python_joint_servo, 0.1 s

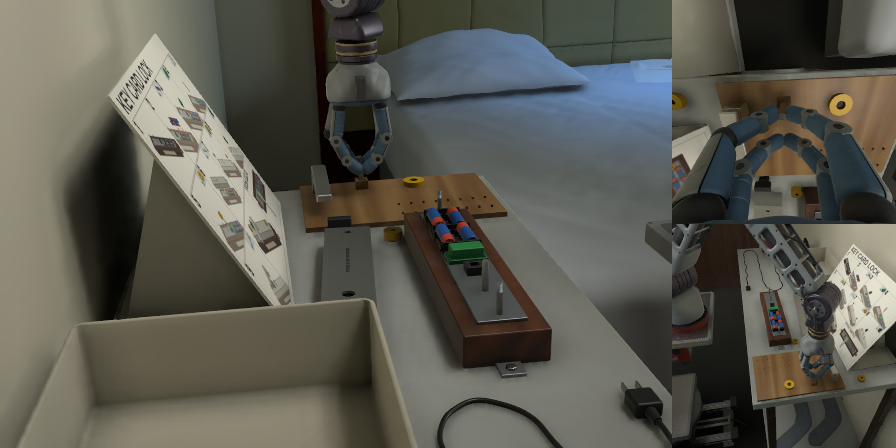R joints 40 34 101 0 44 141, 735 -367 856, 0 -1 -100, -100 2 0, 5, tips 19 -12 146, 18 9 146, -18 6 147, -18 -7 147. Torso joints 341. Camera 855 799 1205, -6 -93 -36, -99 9 -5
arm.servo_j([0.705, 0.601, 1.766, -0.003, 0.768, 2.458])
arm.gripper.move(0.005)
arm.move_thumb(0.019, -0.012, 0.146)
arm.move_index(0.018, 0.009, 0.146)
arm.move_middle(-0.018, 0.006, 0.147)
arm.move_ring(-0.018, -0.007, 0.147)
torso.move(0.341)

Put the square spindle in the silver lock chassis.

arm.servo_j([0.706, 0.598, 1.765, -0.003, 0.772, 2.458])
arm.gripper.move(0.000)
arm.move_thumb(0.019, 0.011, 0.134)
arm.move_index(0.018, -0.024, 0.127)
arm.move_middle(-0.018, -0.023, 0.127)
arm.move_ring(-0.018, 0.022, 0.127)
